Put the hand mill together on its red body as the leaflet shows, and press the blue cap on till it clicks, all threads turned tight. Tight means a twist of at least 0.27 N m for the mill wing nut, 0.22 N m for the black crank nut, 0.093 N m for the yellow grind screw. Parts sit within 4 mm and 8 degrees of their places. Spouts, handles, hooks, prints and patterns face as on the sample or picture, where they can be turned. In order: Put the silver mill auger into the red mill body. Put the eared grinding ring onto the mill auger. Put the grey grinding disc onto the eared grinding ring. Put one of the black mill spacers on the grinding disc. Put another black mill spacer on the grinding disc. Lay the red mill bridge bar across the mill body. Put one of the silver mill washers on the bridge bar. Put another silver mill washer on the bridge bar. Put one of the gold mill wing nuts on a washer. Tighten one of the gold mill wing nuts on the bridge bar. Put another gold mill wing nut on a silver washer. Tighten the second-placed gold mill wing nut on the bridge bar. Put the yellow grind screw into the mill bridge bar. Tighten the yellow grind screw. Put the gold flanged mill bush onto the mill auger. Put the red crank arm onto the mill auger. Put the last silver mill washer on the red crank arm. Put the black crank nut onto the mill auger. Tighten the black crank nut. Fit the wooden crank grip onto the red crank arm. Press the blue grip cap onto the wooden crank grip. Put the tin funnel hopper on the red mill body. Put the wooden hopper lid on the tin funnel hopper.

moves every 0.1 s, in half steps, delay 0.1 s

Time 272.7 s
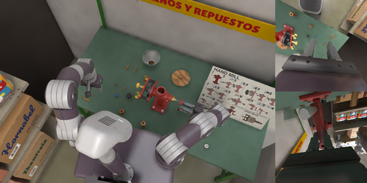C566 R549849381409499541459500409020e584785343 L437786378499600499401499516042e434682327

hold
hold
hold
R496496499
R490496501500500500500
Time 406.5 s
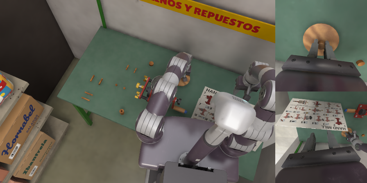C566 R615787370500600499401500517040e601681322 L558875439499600499402499517023e539766397

hold
hold
hold
hold
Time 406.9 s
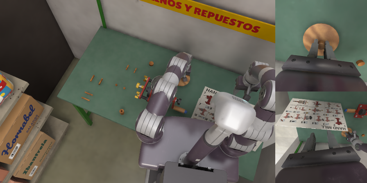C566 R615787370500600499401500517040e601681322 L558875439499600499402499517023e539766397

hold
hold
hold
hold
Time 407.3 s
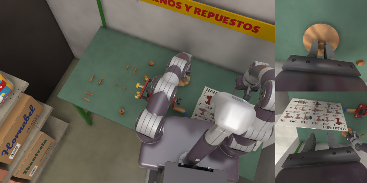C566 R615787370500600499401500517040e601681322 L558875439499600499401499517023e539766397

hold
hold
hold
L497470499
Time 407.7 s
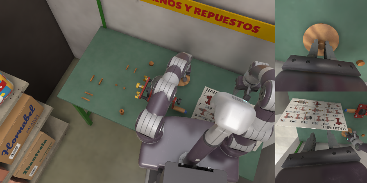C566 R615787370500600499401500517040e601681322 L558875439499600499401499517023e539766397

L497436497
L497404490
L495388483
L488378476
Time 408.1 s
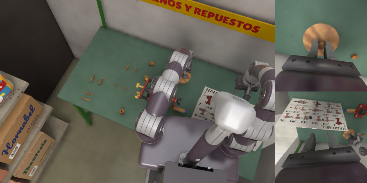C566 R615787370500600499401500517040e601681322 L558861438500600500402500517023e538754396

L485376471
L479380467498498501500
L477380465500498500500
L472382465502498499500
